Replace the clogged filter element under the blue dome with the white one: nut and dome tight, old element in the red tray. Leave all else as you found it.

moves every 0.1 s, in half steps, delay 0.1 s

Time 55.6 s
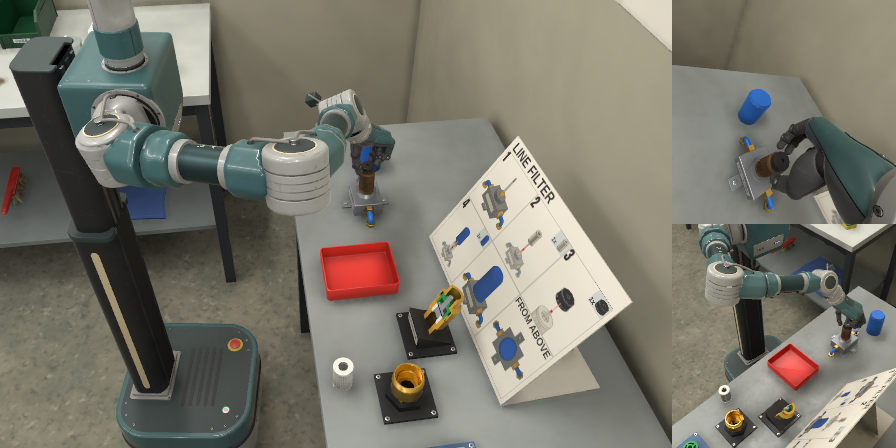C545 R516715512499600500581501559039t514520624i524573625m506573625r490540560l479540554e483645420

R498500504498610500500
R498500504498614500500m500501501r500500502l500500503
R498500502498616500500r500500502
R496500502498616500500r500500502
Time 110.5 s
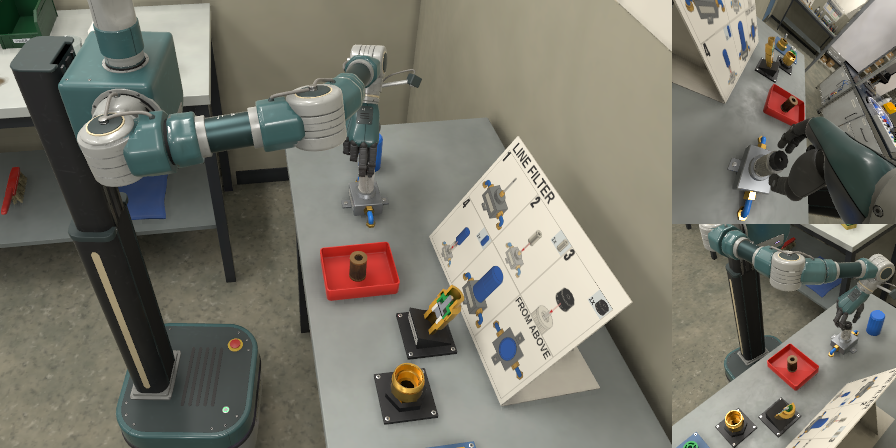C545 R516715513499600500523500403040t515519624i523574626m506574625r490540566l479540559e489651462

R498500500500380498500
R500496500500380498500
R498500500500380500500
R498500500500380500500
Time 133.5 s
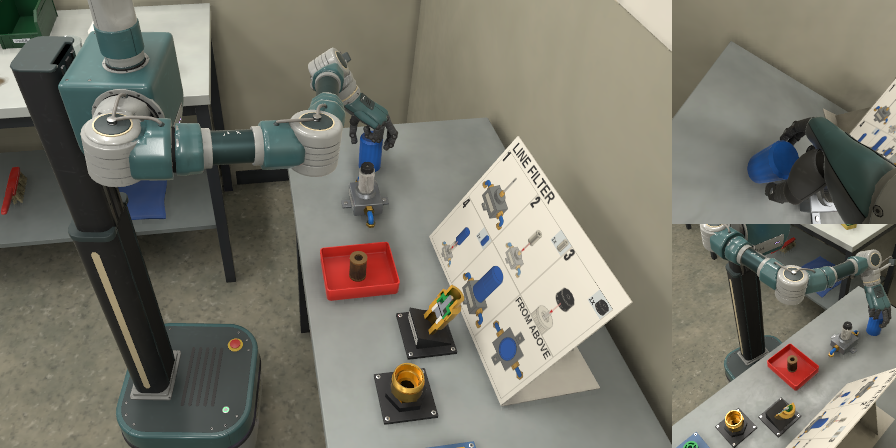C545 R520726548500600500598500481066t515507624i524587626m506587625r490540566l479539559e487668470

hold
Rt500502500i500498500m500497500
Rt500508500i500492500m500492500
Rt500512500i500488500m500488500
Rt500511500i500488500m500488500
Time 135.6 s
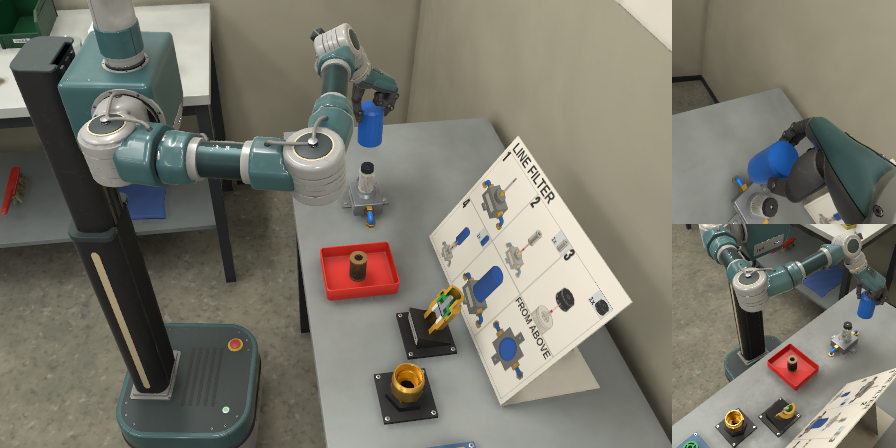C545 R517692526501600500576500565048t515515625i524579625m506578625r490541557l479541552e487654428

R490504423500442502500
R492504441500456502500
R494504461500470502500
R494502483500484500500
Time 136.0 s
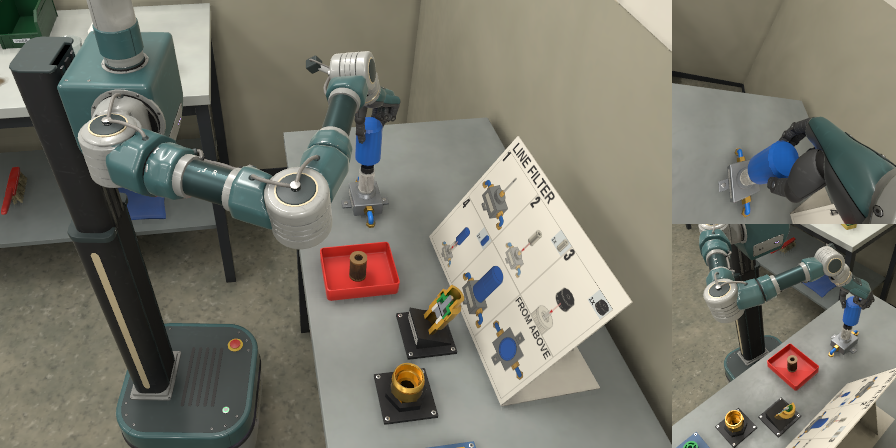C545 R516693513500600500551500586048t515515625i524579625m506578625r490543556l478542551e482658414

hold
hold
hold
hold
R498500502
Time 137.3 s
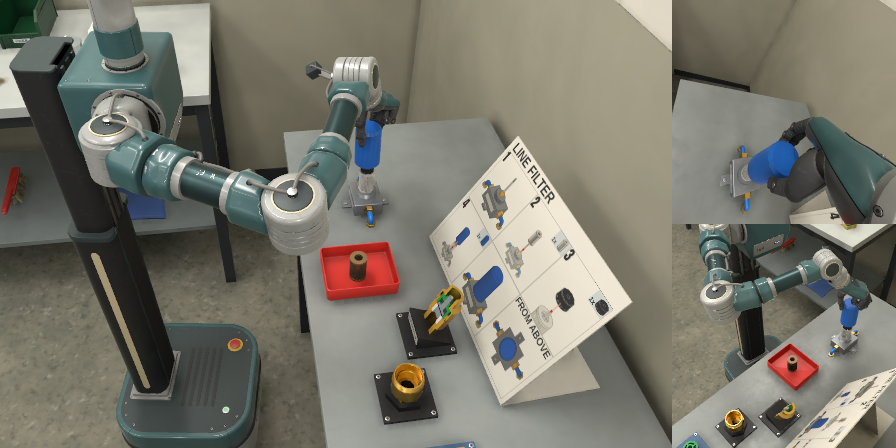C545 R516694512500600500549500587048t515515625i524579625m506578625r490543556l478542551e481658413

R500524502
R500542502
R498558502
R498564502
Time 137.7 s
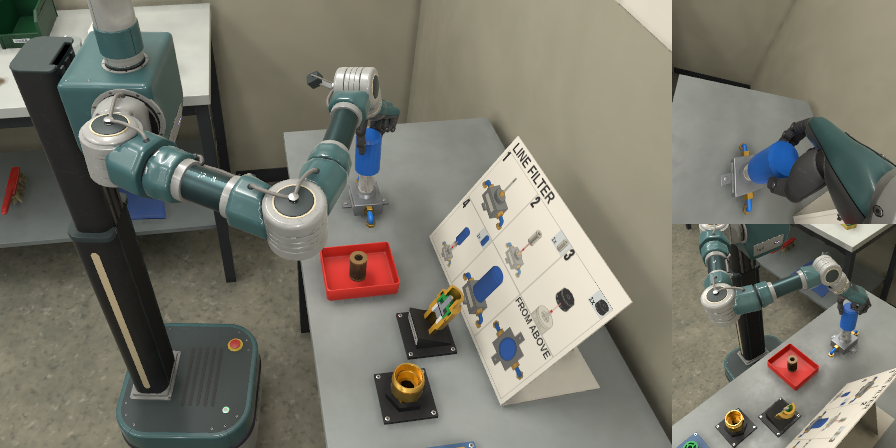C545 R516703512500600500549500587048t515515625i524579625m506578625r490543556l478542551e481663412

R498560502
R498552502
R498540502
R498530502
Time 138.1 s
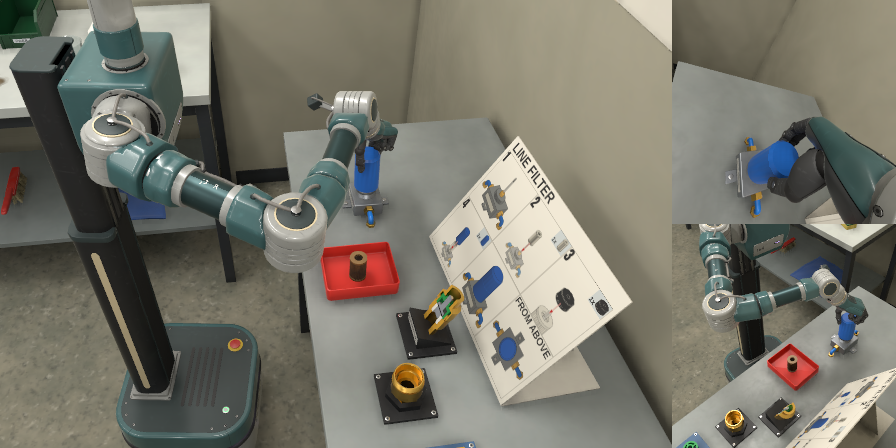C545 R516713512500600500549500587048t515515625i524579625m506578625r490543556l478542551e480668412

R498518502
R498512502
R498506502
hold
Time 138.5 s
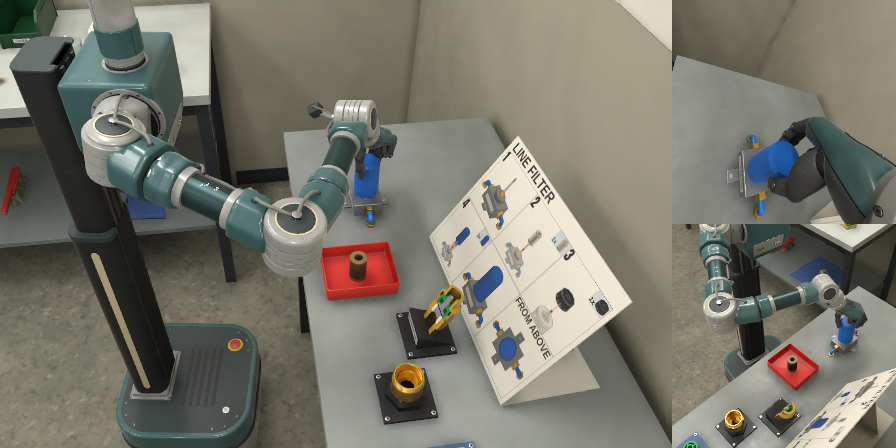C545 R516715512501600500549499587048t515515624i524579625m506578625r490543556l478542551e480670412

hold
R496504502498538502500e500518504
R494504501498576502500
R494506501498600500500
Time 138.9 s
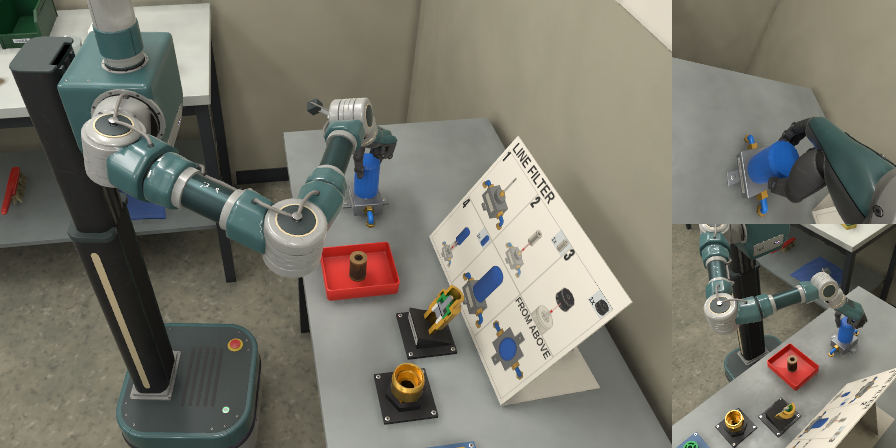C545 R516715512500600500575500566048t514516624i524579625m506578625r490543556l478542551e480672414

R494506501498612500500e522518560
R494504503498620500500
R494504503498624500500e530504603
R493504505498626500500e533456614
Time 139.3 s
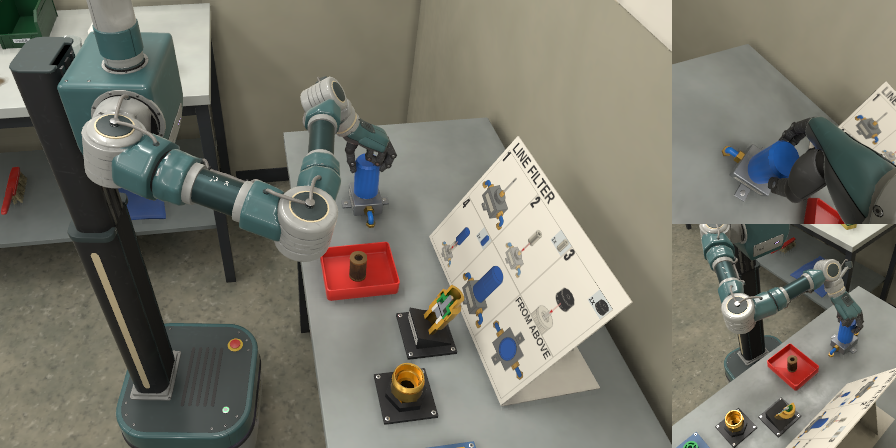C545 R516716512500600501600500498048t514516624i524579625m507578625r490543556l478542551e486674429

R493504505498626500500e529420613
R494504503498624500500e519404612
R494504503498624502500
R496502504498626502500
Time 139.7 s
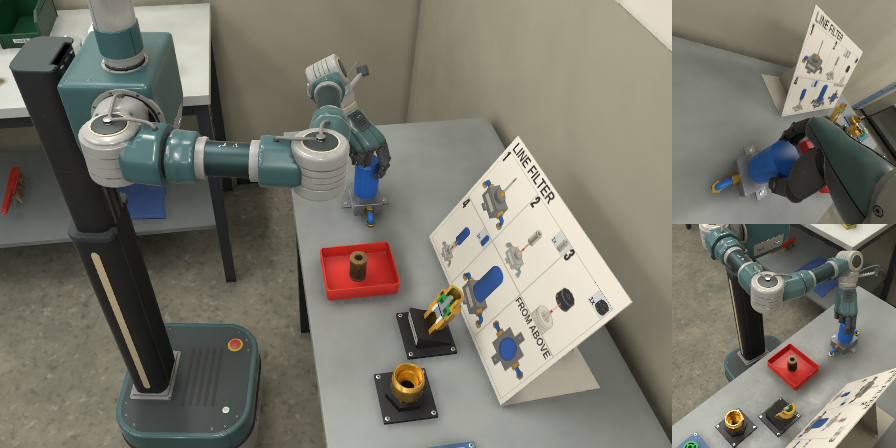C545 R516716512500600501562500422048t514516624i524579625m507579625r490543556l478542551e490660451

R496502504498626502500
R495502506498626500500
R495502506500624500500e488468559
R498502504502624500500e492486541
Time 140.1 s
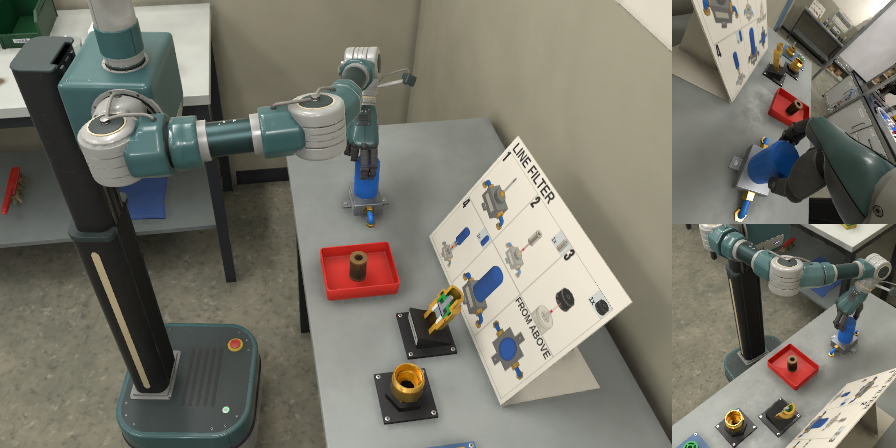C545 R516716513500600500467500405048t515516624i524579625m507578625r490543556l478542551e488652466

R498502504502624500500
R498502504502624502500
R498502504502624502500
R498502502500626500500
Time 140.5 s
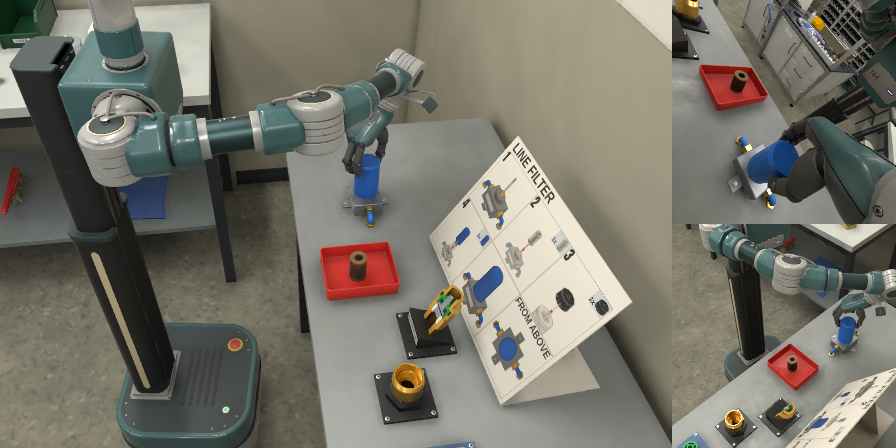C545 R516716513500600500411500455048t515516624i524579625m507578625r490543556l478542551e489656465

R498502502500626500500e510512417
R498502502502626500500
R500502500502624500500
R498502500502624500500
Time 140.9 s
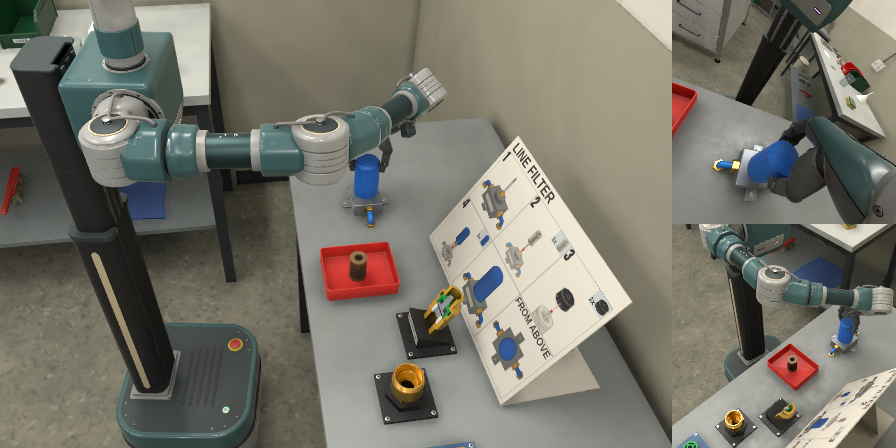C545 R516716513501600499414501551048t515515624i524579625m507578625r490543556l478542551e490657445

R498502500502626500500
R498502502502604500500t505543485
R498502502502556500500
R498502502502518500500
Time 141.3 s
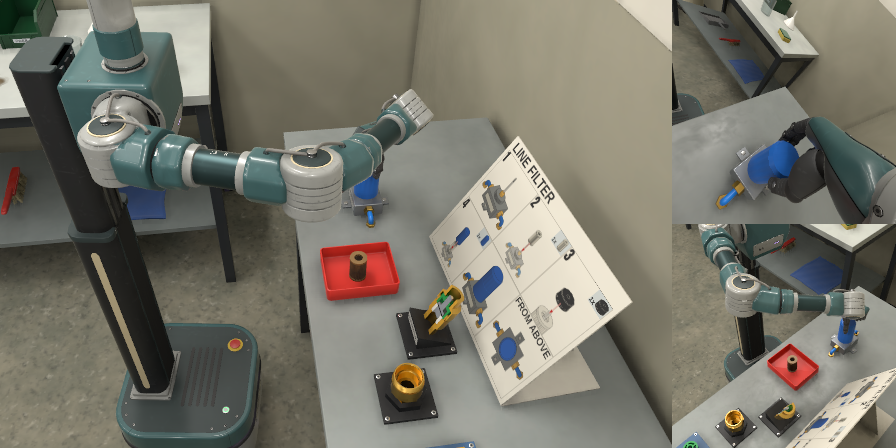C545 R516716512500600500455500589048t515515624i524579625m507578625r490543556l478542551e486655426

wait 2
R498500504t503525495i498487498m500488497
Rt500502500i500499500m500499500
Rt500499500i500501500m500501500
R498500502500498500500t500499500i500502500m500502500
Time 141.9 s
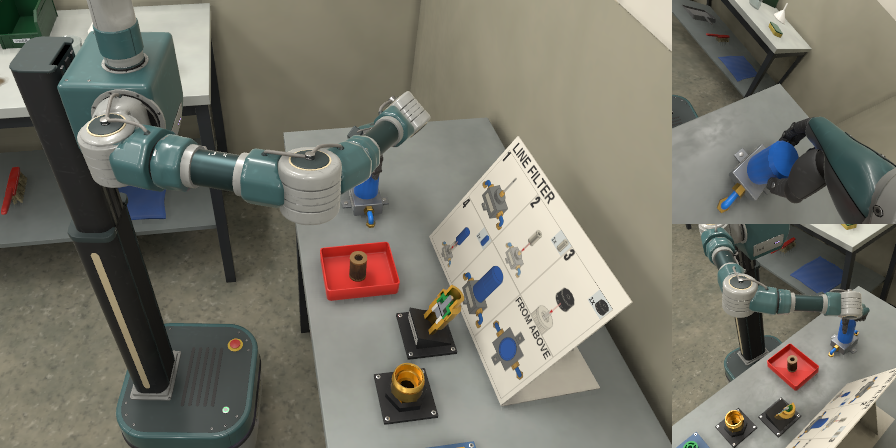C545 R516716513500600500456500590051t515513625i524580625m507579625r490543556l478542551e486655426

R498500502500486500500t500499500i500502500m500502500
R498500502500468500500t500499500i500502500m500502500
R496500502500434500500t500493499i500507500m500507500r500499502l500499501
R496500502500400500500t500495500i500506500r500498506l500498505
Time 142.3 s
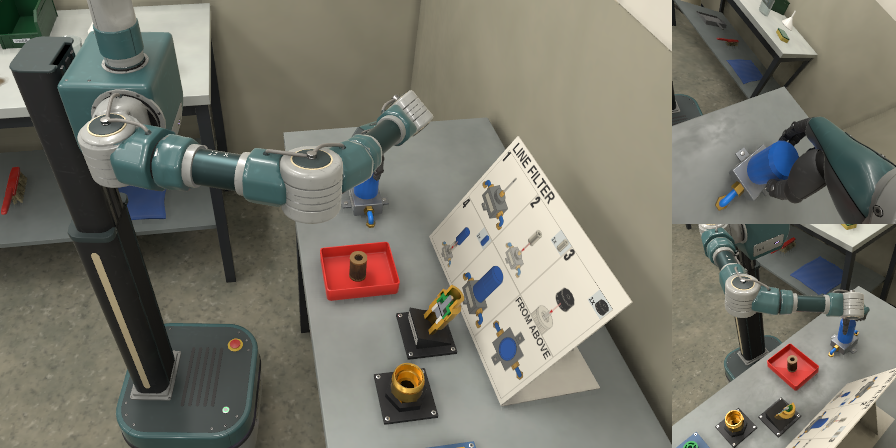C545 R516716512500600500442500582056t515511625i524583625m507582625r490543556l478542551e488657431

R496498504500382500500t500497500i500502500m500504500r500499504l500499504
R495498506498378500500t500501500i499498500m500499500r500497504l501498503
R496498504498378498500r500498504l501499504
R496498502498380498500
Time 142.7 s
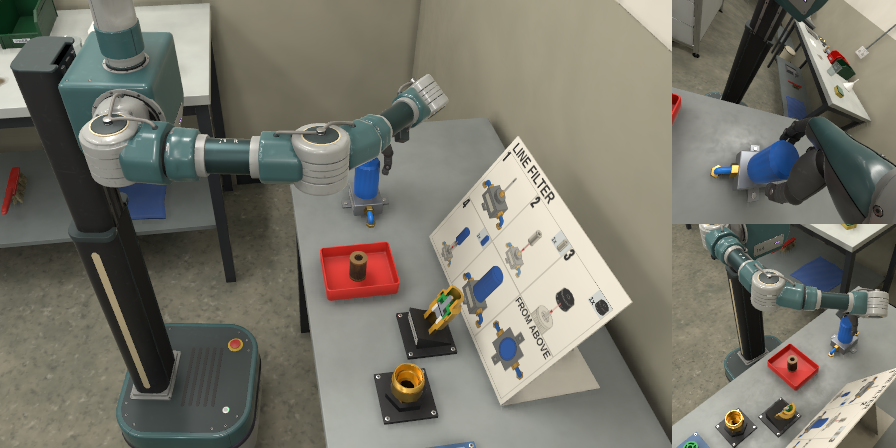C545 R516716513500600501401500513064t515507624i524586625m507586625r490540562l479539556e490658455

R496498500498380500500t500501500i500499500l500501503
R496498500498378500500r500501502l500500502e488474563
R498498500498378498500
R498498500498378498500
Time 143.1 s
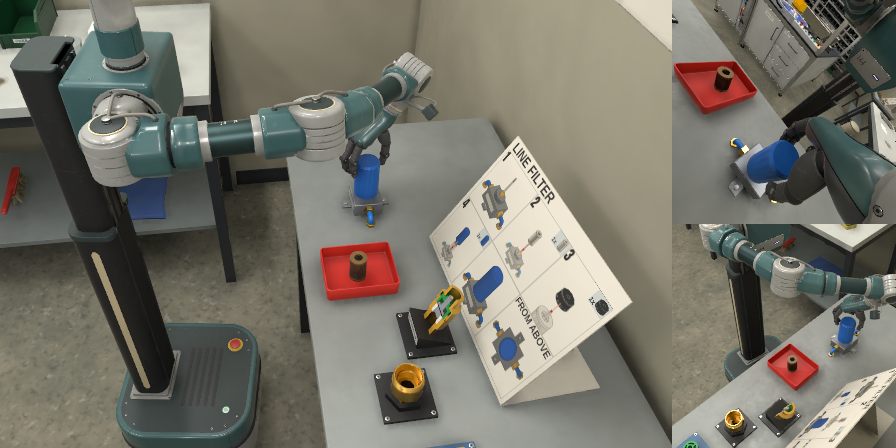C545 R516716513500600501434501425062t515508624i524585625m507585625r490540566l479539560e488653467

R496498498498380500500e501488488
R498498498498380500500e507504471
R498500500500380500500e509508453
R498500500500380498500e508496442
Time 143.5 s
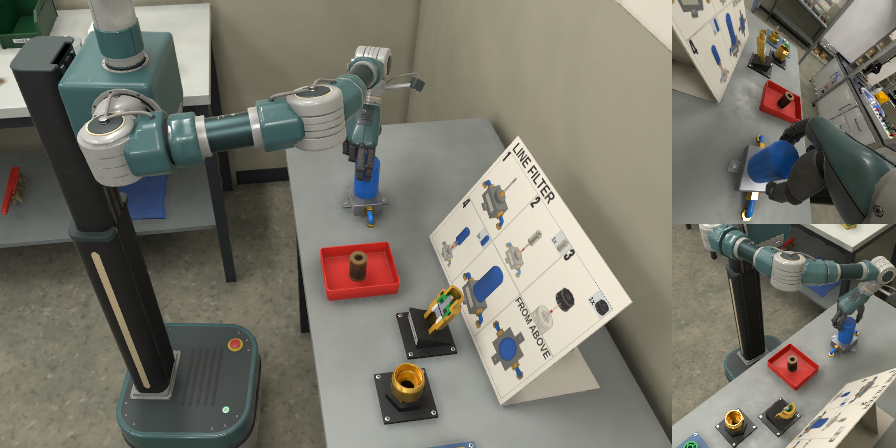C545 R516716513499600500504500400062t515509624i524585625m507585625r490540566l479539560e489652462

R498498500500380498500
R498498500500380498500
R498498500500380500500
R498500500500380500500
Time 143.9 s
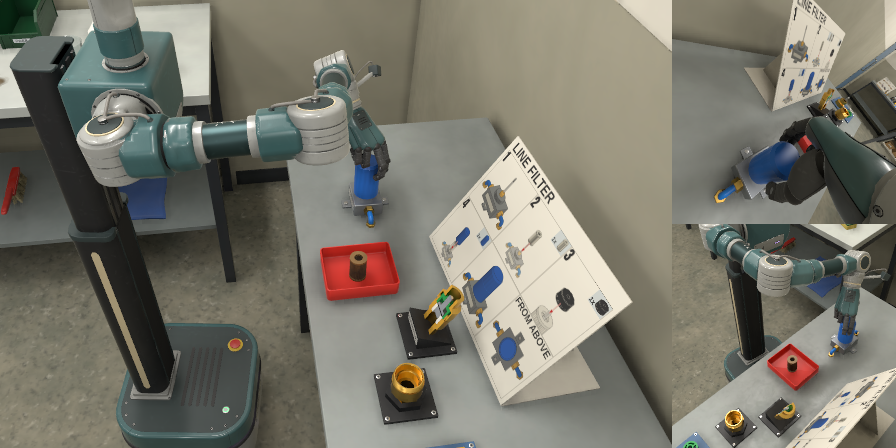C545 R516716513500600500585500447062t515509624i524585625m507585625r490540566l479539560e489646446

R498500500500380500500
R498500500500382500500
R498498500500384500500
R500500500502386500500
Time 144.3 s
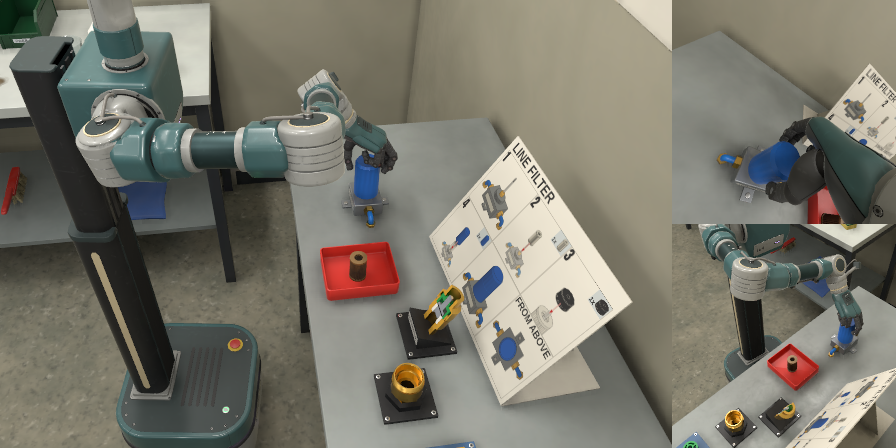C545 R516716513500600499598500519062t515509624i524585625m507585625r490540566l479539560e485643426

R500500502502400500500
R502498502502418500500
R500498502502428502500e490490481
R502498502502446502500e493486489
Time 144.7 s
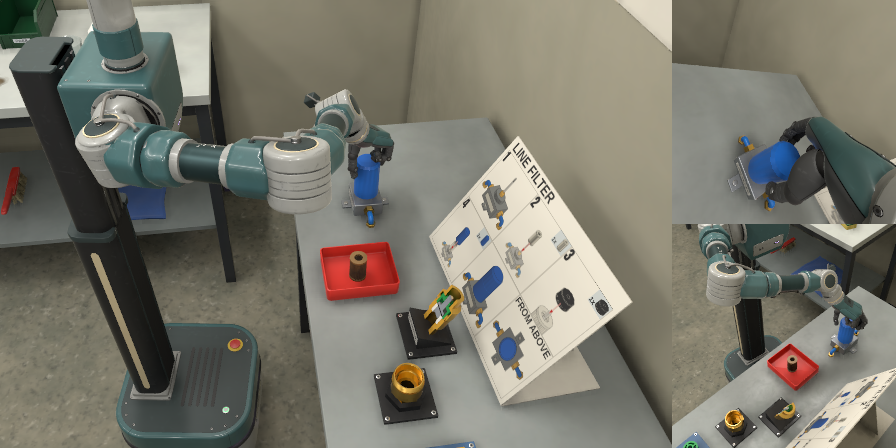C545 R515716512501600499564500577062t515509624i524585625m507585625r490540566l479539560e482642417

R502498502502474500500
hold
hold
Rt500503500i500498500m500497500
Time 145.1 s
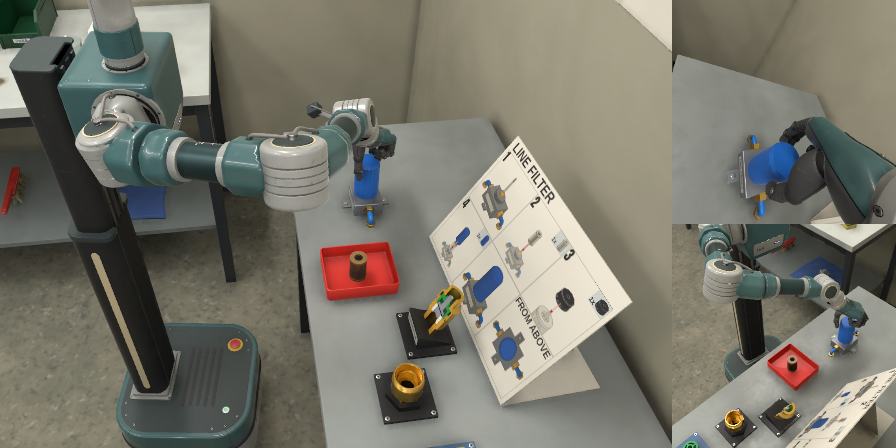C545 R516716512500600500549500587061t515509624i524585625m507585625r490540566l479539560e481641417

Rt500509500i500492500m500492500
Rt500512500i500488500m500488500
Rt500502500i500488500m500488500
Rt500514498i499495499m499494498r500500499l500501499
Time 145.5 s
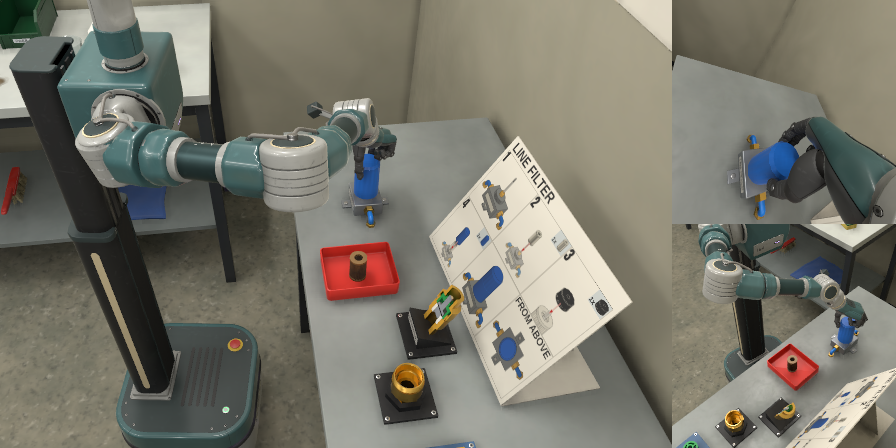C545 R516716513500600500549500587051t515511625i524577626m507578626r490540566l479539560e481641417

Rt502532493i498489498m499488496r500500497l501500497
R496500500500504500500t504545486i498483496m499483493l501500497
R498500502500526500500t504543487i499481496r500500497l501500497e502520496
R498500502498554500500t504543486i498477495m500478493r500500497l501500497e506530501
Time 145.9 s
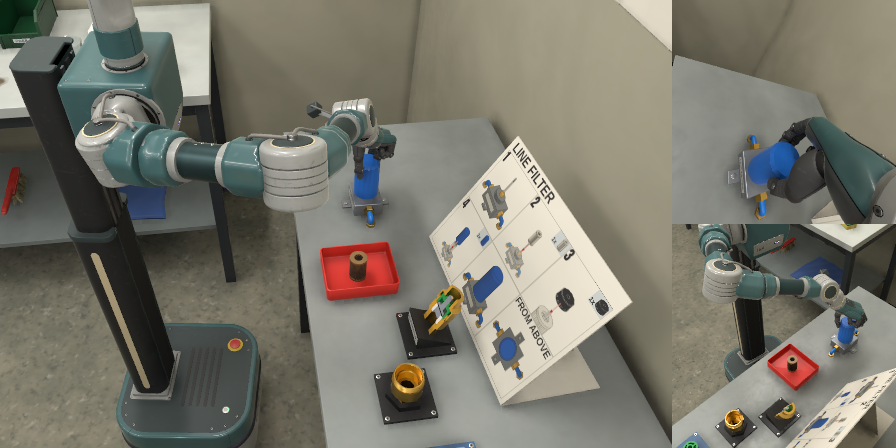C545 R516716512500600500555500584049t515515624i524579626m506579625r490540563l479539557e481642416

R500500502500568500500r500500497
R498500502500580500500m499477493r500500497l500500498
R498500502500596500500
R498500504498610500500r499501497l500501498
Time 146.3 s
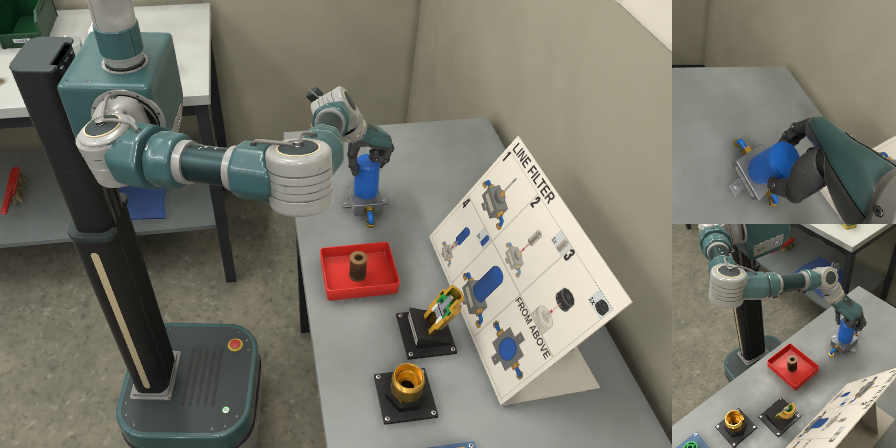C545 R516716512499600500595500531049t515515624i524578626m506579625r491540559l479539554e484645422

R498500504498618500500
R498500502498622500500
R498500502498624500500m500478493r500501499l500501499
R496500502498624500500e510520603
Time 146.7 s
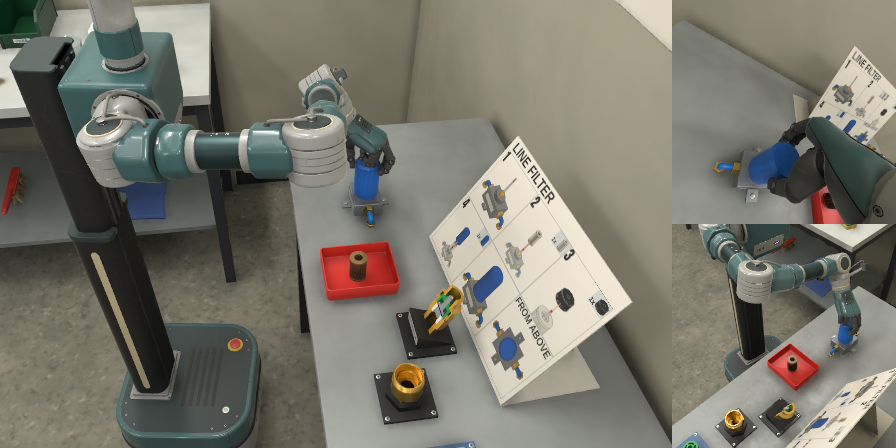C545 R516716513500600500590501457049t515515624i523578626m506579625r490541557l479540552e489648443

R496500502498624500500e502504603
R496500502498624500500r500502499l500501499e499528588
R496498502500624500500e497538570
R496500502500624500500e494520566
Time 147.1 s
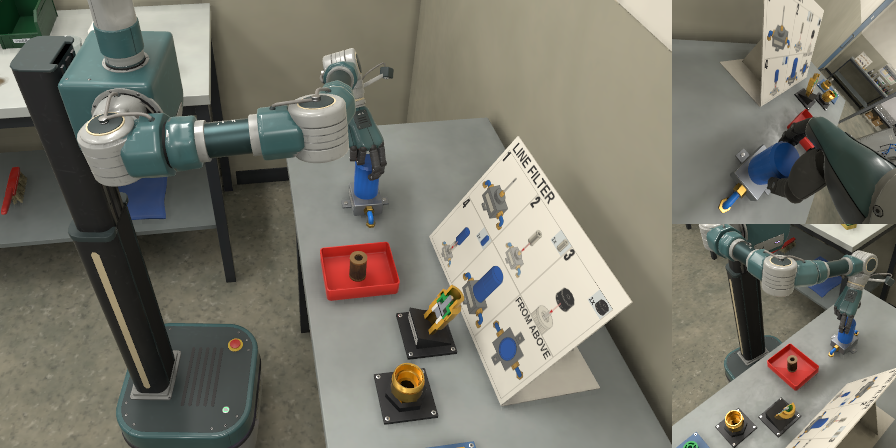C545 R516716512500600500524500403049t515515624i524578626m506579625r490543556l478542551e489653460

R496500502500624500500e490492557
R496498502500624500500e492494541
R496498502502624500500
R496498504502622500500
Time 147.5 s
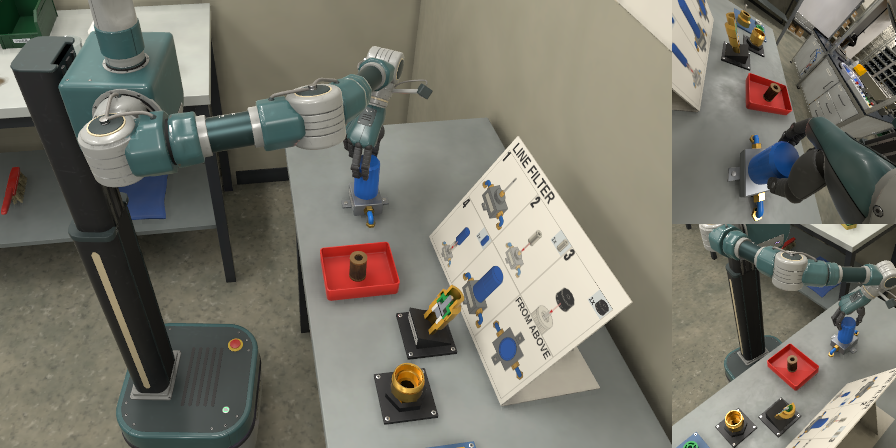C545 R516716512500600500431500428049t516515624i524578626m507579625r490543556l478542551e488653467

R496498502500622500500
R496498502500622500500
R496500502500624500500e510510421
R498500502502624500500
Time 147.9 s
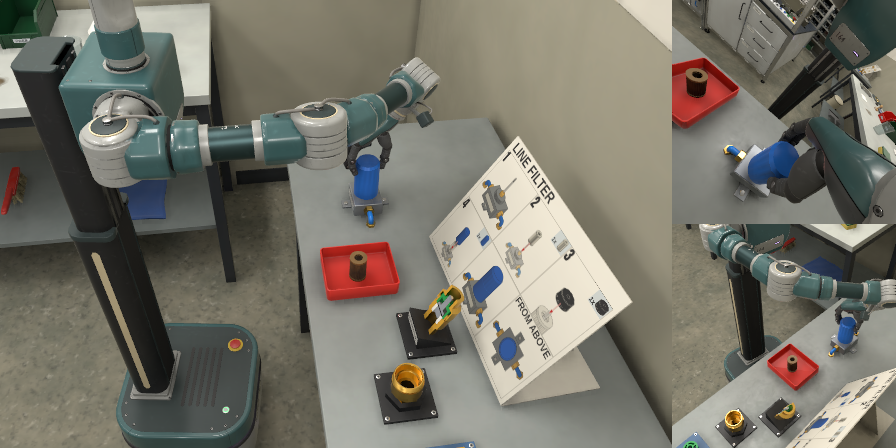C545 R516716512501600500400501497049t516515624i524578626m507578625r490543556l478542551e490657456

R498500502502624500500
R498500502502624500500
R498500502500624500500
R498498504502604500500e479476405
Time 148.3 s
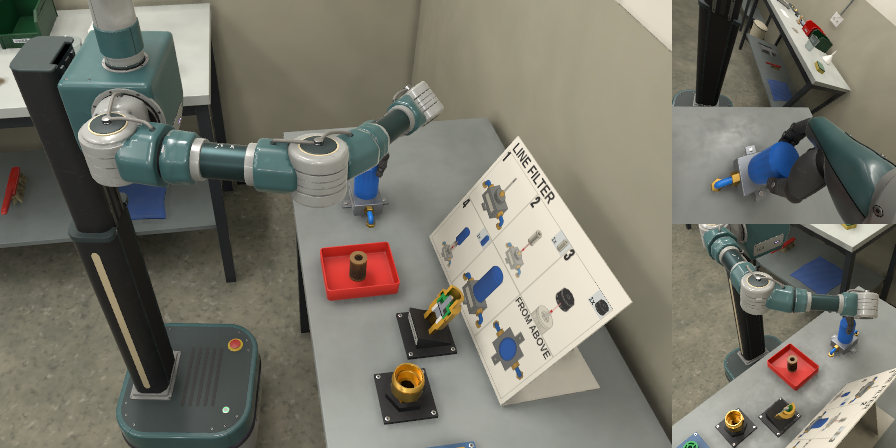C545 R516716512501600499434501576049t516515624i524578626m506578625r490543556l478542551e488656432

R498498504502560500500
hold
hold
Rt503538489i498481496m500482495
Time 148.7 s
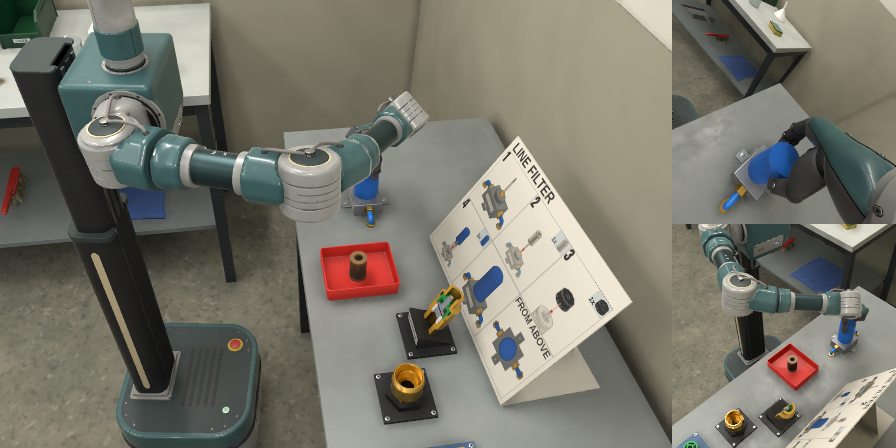C545 R516716512500600500457500590049t515514624i524578626m507579625r490543556l478542551e486653425

R498496504t500517498i499492499m500492499
Rt500499500i500501500m499500500
R500496504500496500500t500499500i500501500m500501500
R500498502500486500500t500499500i500502500m500502500
R498500502500468500500i500502500m500502500
R498500502500432500500t499497500i500504500m500504500
